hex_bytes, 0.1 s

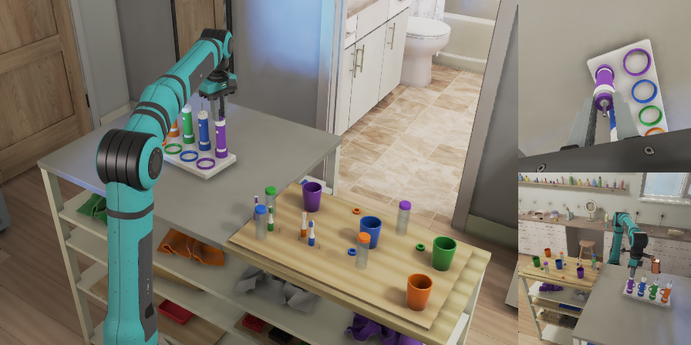R -128 807 1560, 0 100 0, -71 0 -70, 21. Base. Camera 1856, -1 55 84, 100 1 0

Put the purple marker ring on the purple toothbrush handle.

7FF8027EC800800800DC1800800800
